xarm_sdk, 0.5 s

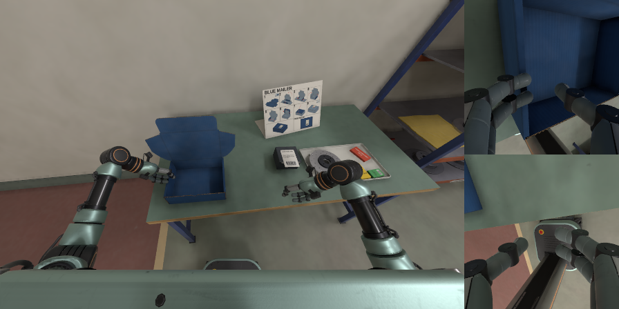R 391 -241 936, 7 42 -91, -7 -90 -42, 32, tips 0 -25 145, 12 24 147, -12 24 146. L 490 296 909, 14 -49 -86, 2 -87 50, 26, tips 0 24 145, 12 -20 146, -12 -18 145. Base. Head 0 52. Camera 126 0 1544, 62 0 -78, 0 -100 0
right.set_servo_cartesian([390.5, -241.2, 935.9, -155.1, -1.9, -5.6])
right.set_gripper_position(214)
right.move_thumb(0.0, -24.9, 145.4)
right.move_index(11.5, 23.6, 146.7)
right.move_middle(-11.5, 24.4, 146.5)
left.set_servo_cartesian([489.6, 296.5, 908.7, 150.0, -6.2, 4.8])
left.set_gripper_position(176)
left.move_thumb(0.0, 24.3, 145.3)
left.move_index(11.5, -20.2, 145.8)
left.move_middle(-11.5, -17.6, 144.6)
base.move(0.0, 0.0, 0.0)
head.move(0.0, 51.5)

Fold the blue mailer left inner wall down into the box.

right.set_servo_cartesian([390.9, -241.1, 936.0, -155.1, -1.9, -5.6])
right.set_gripper_position(215)
right.move_thumb(0.0, -25.0, 145.3)
right.move_index(11.5, 23.7, 146.6)
right.move_middle(-11.5, 24.0, 146.3)
left.set_servo_cartesian([488.9, 295.2, 896.0, 149.7, -6.1, 4.9])
left.set_gripper_position(268)
left.move_thumb(0.0, 24.4, 145.0)
left.move_index(11.5, -28.6, 147.8)
left.move_middle(-11.5, -36.2, 149.5)
base.move(0.0, -0.1, 0.0)
head.move(-0.1, 51.5)
